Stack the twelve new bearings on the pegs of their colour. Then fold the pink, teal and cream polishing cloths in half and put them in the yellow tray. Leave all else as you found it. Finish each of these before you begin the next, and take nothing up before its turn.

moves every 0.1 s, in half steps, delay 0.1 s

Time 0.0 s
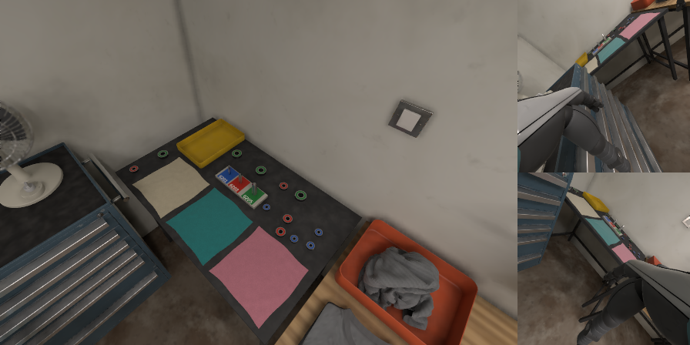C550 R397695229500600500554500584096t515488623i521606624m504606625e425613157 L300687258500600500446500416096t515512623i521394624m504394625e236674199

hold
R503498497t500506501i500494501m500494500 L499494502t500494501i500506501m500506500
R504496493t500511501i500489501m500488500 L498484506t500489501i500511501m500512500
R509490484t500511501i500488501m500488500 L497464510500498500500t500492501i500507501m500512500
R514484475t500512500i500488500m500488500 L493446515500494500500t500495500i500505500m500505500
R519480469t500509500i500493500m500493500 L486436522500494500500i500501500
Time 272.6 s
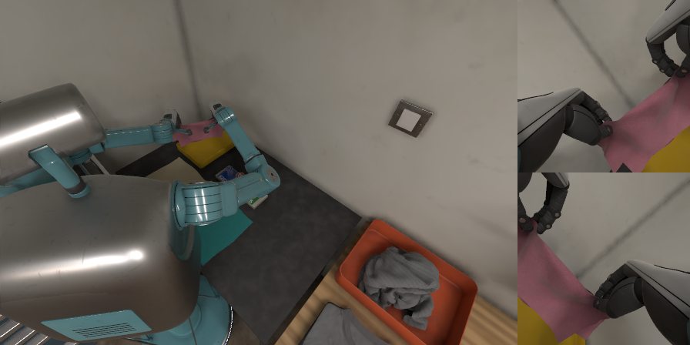C550 R450672479489587548463452580000t516540623i520554625m504555624e502667381 L410672464500587550525548416000t515458622i521444625m504445624e348637390

R484514565505496497500 L492514546502496494500
R484520565505496497500 L492518546502496494500
R482526564505496497500 L491524545504496493500e524508497
R482528564507496495500 L492528543504498493500
R482532558507498495500 L495530540502498494500
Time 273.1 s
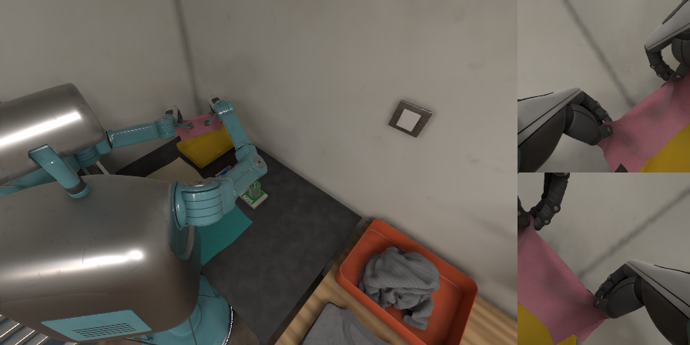C550 R445676497490586550458451576000t516540623i520554625m504555624e490662391 L408676476504586552531548418000t515458622i521444625m504445624e354640389

R484532552505498497500 L497528534502498494500
R488528542505498497500 L496524529
R490522533 L496520523503500497500
R492516522504500498500 L498514514
R497510513 L499510507
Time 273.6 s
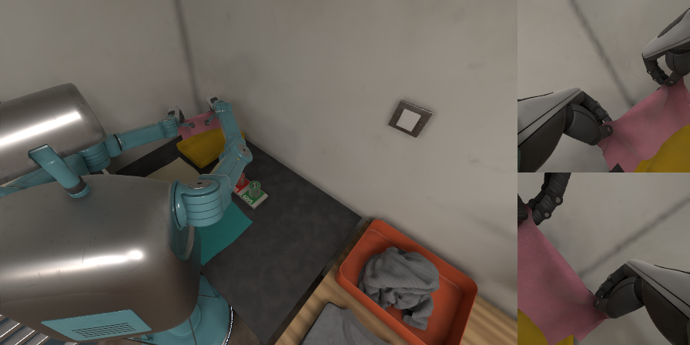C550 R441684511492584554455449573000t516540623i520554625m504555624e476655399 L407683486507584553534548419000t515458622i521444625m504445624e363643387

hold
R500500503
hold
hold
hold
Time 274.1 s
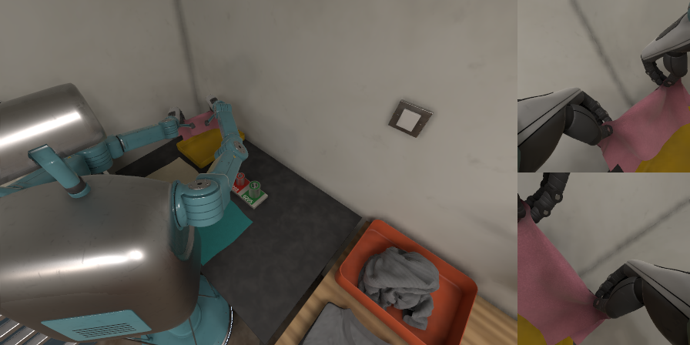C550 R441684512492583555454448572000t516540623i520554625m504555624e475654400 L407684486507584553534548419000t515458622i521444625m504445624e364643386

hold
hold
hold
hold
hold
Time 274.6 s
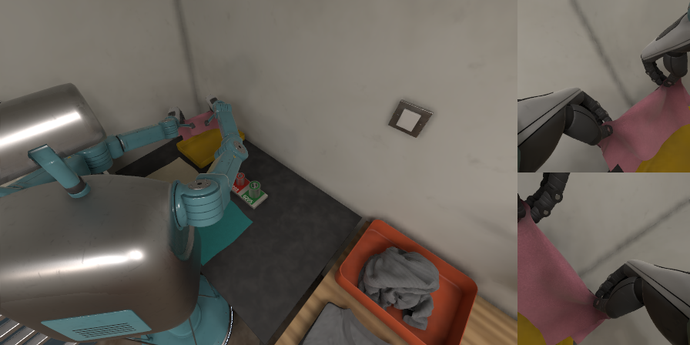C550 R441685512492583555454448572000t516540623i520554625m504555624e475654400 L407684486507584553534548419000t515458622i521444625m504445624e364643386

hold
hold
hold
hold
R500504500 L501504498
R500510500 L503508497
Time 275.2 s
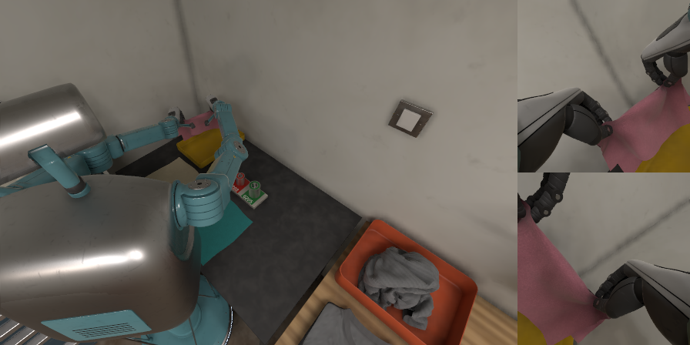C550 R441685512492583555454448572000t516540623i520554625m504555624e475654400 L407684486507584553534548419000t515458622i521444625m504445624e364643386

R498520499500502500500 L507516492
R500526497501504498500 L509522489500500497500
R500532497 L512528486
R501536496501502498500 L512532486500502497500
R504538495498502499500 L515532486498502496500
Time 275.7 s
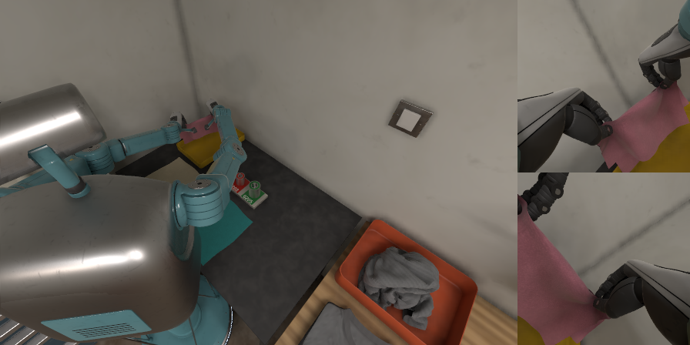C550 R441691512494583555455448573000t516540623i520554625m504555624e473656399 L409690484508584553535548419000t515458622i521444625m504445624e364646385

R507536492 L513534485497502497500
R508532491498500499500 L513534485497502497500
R512534489496498499500 L512534486497504497500
R516534487496498499500 L513534488495504496500
R516532485496498499500 L515534486495504496500
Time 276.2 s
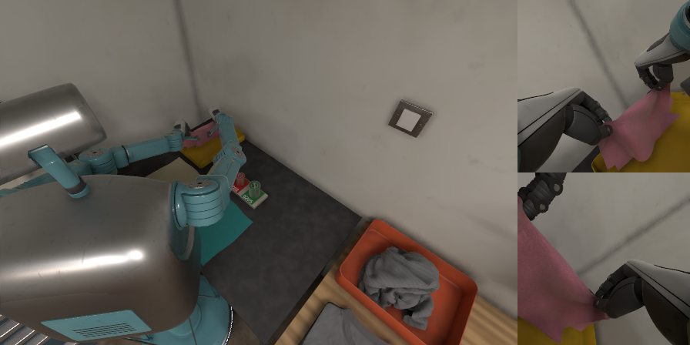C550 R443700509495584553455450574000t516540623i520554625m504555624e473659398 L412699480512585551534545417000t515458622i521444625m504445624e366651384

R517528483493496499500 L516532485495504496500
R518528482493496499500 L516530485
R517526483493496499500 L516530485498502496500
R520524483493496499500 L517530483497504495500
R520522483493496499500 L516530482497504495500
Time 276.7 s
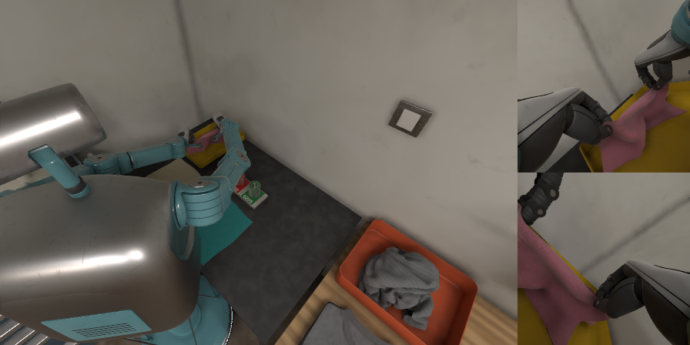C550 R448708504494587548452455575000t516540623i520554625m504555624e477662395 L417707475517586548533541415000t515458622i521444625m504445624e368655381

R518520482493496499500 L520528480498504496500
R521518481491494498500 L521524479498504496500
R523516480491494498500 L521524479498502496500
R524514478492494501500 L521520479497502497500
R525512477493494502500 L525518477
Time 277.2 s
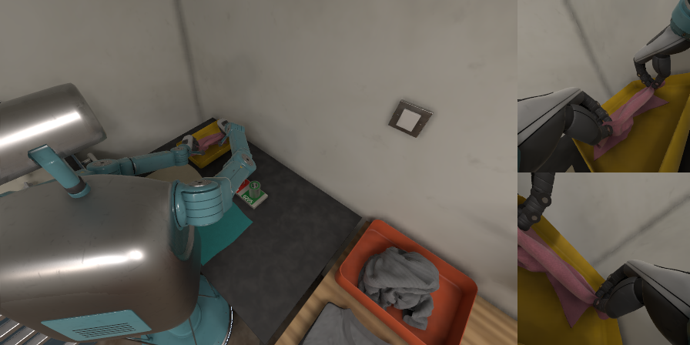C550 R453713499493591542448461576000t516540623i520554625m504555624e482664393 L422714470521586545532538413000t515458622i521444625m504445624e369658379

R525510477494494500500 L521514479498500499500
R521506479494494500500 L518510482498500499500
R516504485 L515506486
R508502491 L511504491
R505500497
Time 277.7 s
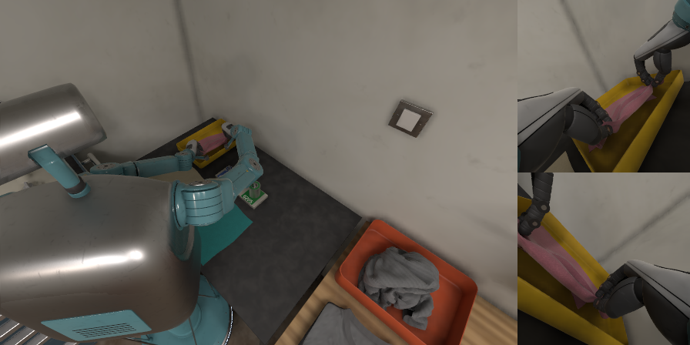C550 R459715493491592537445464575000t516540623i520554625m504555624e489666389 L427717465522587544532536412000t515458622i521444625m504445624e372660377

R501500498 L501500498
hold
hold
hold
R500496500499498502500 L499494502500498500500
R499488502500498503500 L497488503500496503500
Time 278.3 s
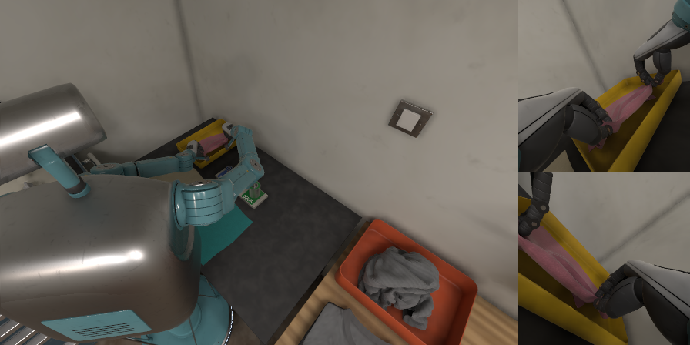C550 R459715493490592537445464575000t516540623i520554625m504555624e489666389 L427717465522587544532536413000t515458622i521444625m504445624e372660377

R497476503505498504500 L496476505502496504500
R496468505506498505500 L495466506502496507500
R495462506505498507500 L491458508503494508500
R492458509505496507500 L488452511505492510500
R490454512505496507500 L485452514503490508500
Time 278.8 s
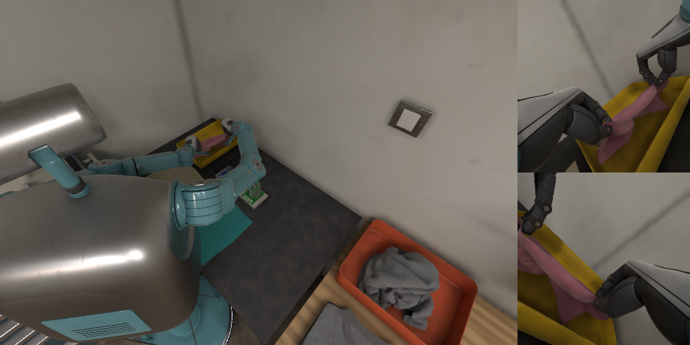C550 R458708494485590540445459573000t516540623i520554625m504555624e491665389 L426709466515587547534540415000t515458622i521444625m504445624e371658378

R488454514505498507500 L484452518502492510500
R484456515505498507500 L483452520502492510500
R483458517505498507500 L479454521503492508500
R480462517506498505500 L476460522503494505500
R479470519505498504500 L472464526503494505500
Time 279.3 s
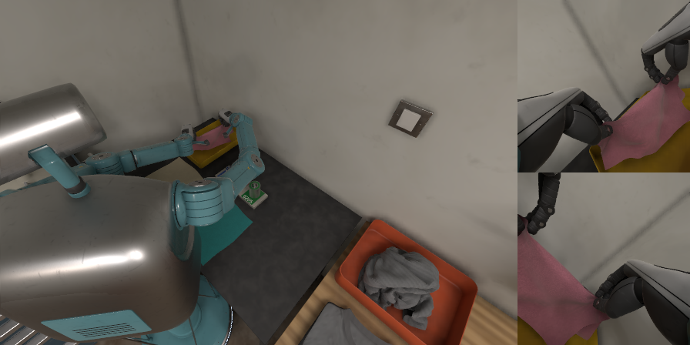C550 R454696499479587544446452569000t516540623i520554625m504555624e489662392 L420696472505586550537545419000t515458622i521444625m504445624e372652381

R477476520505498504500 L471472528505496504500
R476480522506500505500 L471476528506498502500
R473482522507500504500 L465480531506500502500
R470484522506502502500 L464482532506500502500
R472488523506502502500 L464488532506500502500
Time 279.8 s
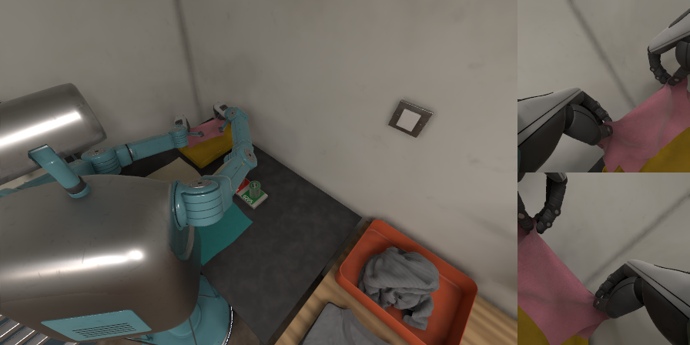C550 R447690504476584548447447566000t516540623i520554625m504555624e483659396 L412689480501584554538550422000t515458622i521444625m504445624e370648383

R476494522504502501500 L471492528506500502500
R483496514 L479494521
R488498508503500500500 L488496514502502501500
L495498506502502501500
hold
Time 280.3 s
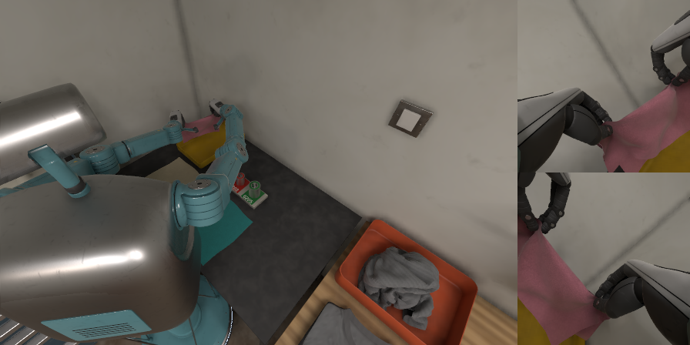C550 R442688509475582551448444565000t516540623i520554625m504555624e475654399 L406687485500583556536553423000t515458622i521444625m504445624e369647384

hold
hold
hold
hold
hold
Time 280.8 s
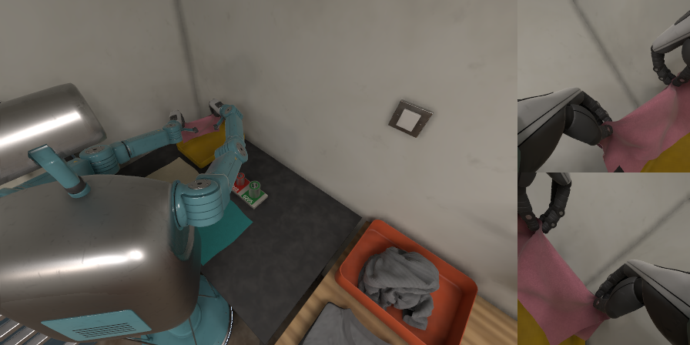C550 R442688509475582551448444565000t516540623i520554625m504555624e475654400 L406687486500582557536553423000t515458622i521444625m504445624e369647384

hold
hold
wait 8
R500504500500502500500 L500506500
R500510500 L501512498500502497500
R504518498500504497500 L505518494
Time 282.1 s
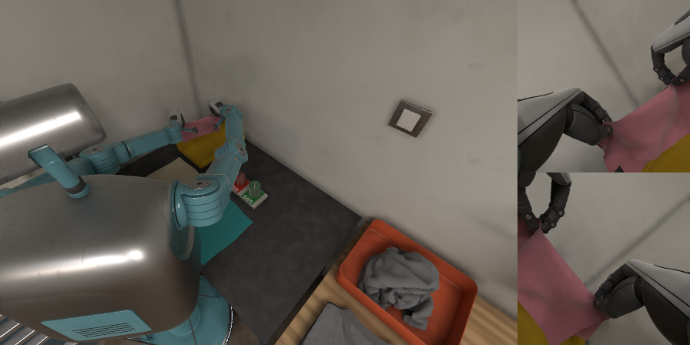C550 R442688509476582551449444565000t516540623i520554625m504555624e475655399 L406688486500582557536553423000t515458622i521444625m504445624e369647384

R505522497 L507524492498504496500
R509520492498502499500 L512524489
R513516490496500499500 L513520488497500500500
R516512487494496500500 L519518484496498502500
R519508484496494502500 L521516481
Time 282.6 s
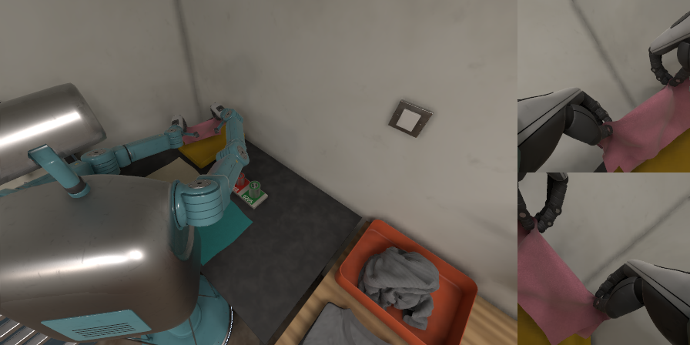C550 R444693507478584550449446567000t516540623i520554625m504555624e476657398 L408693483503583556536551422000t515458622i521444625m504445624e369650383

R522508484496492502500 L520514480497500500500e507502498
R519508484493492502500 L521512479496500499500e506500500
R516506485493492502500 L521512481496500499500e508500497
R519508484494494500500 L523512480494500498500
R519510484494494498500 L520512480
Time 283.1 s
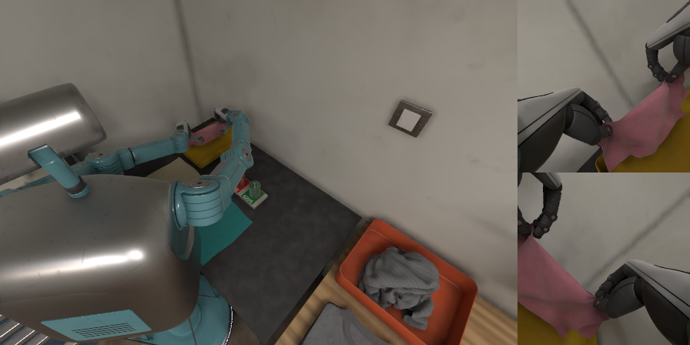C550 R449695503473586544446449566000t516540623i520554625m504555624e480658397 L414697478503585553536548420000t515458622i521444625m504445624e372651381

R517510483495496496500 L518512482497502497500
R516510485495498496500 L518514482495502496500
R516510485495498496500 L516514482495502496500
R512508489495498496500e518498494 L515512486
R508506494 L508508491498502499500
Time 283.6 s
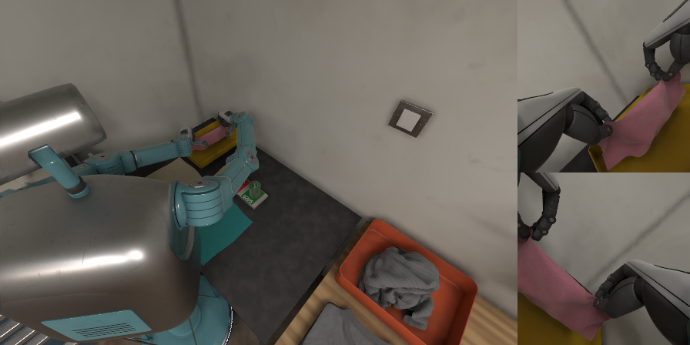C550 R453698498474588540442453567000t516540623i520554625m504555624e485660395 L419701472506587549536544418000t515458622i521444625m504445624e372652380

hold
hold
R498500499
hold
hold
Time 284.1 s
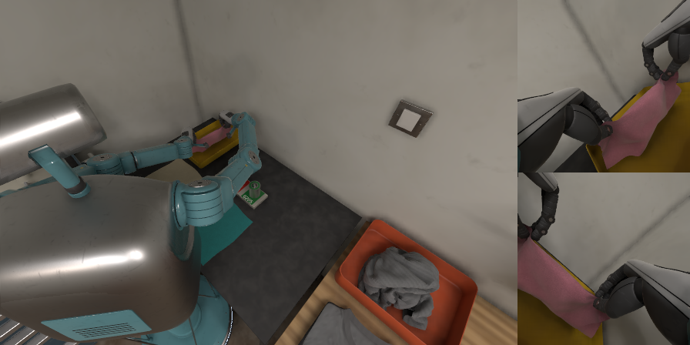C550 R454699497475589539441454567000t516540623i520554625m504555624e487660394 L420702471507587549536543417000t515458622i521444625m504445624e372653380

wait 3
R503500500 L504502498
R505502497498498499500 L508502494501502498500
R511506491497498500500 L513504488500502497500
R516510487497498500500 L516508485
R517512486497496500500 L521510481498502496500
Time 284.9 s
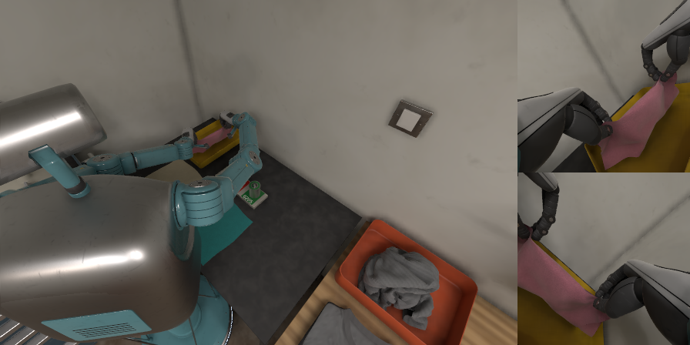C550 R456700496475589537441455567000t516540623i520554625m504555624e488660393 L422702470508587549536543417000t515458622i521444625m504445624e372654380

R516512487494496500500 L523510480
R515514489494496500500 L518510482498502496500
R515514489497496500500 L518510482498504496500
R515516489498498499500 L518512482498504496500
R513518488497498497500 L518516482498502496500
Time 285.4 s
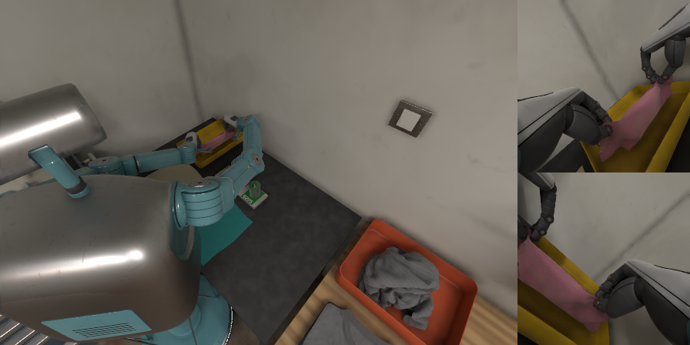C550 R460703493473590534438457566000t516540623i520554625m504555624e490661393 L427705465512587547535541416000t515458622i521444625m504445624e373656379

R511518491 L517520486497502495500
R508520494497500497500 L512522489495502493500
R503524497497502497500 L507524492497504495500
R499526502497504495500 L501524498498504496500
R497522503498504493500 L499520502498504496500
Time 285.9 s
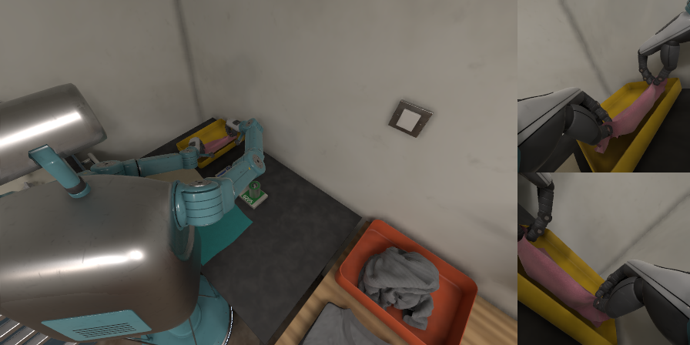C550 R462708491475592531437460567000t516540623i520554625m504555624e490662392 L431710461517588545535537414000t515458622i521444625m504445624e374658377

R497512503 L500512500
R499506502 L500506500
L500502500
hold
hold
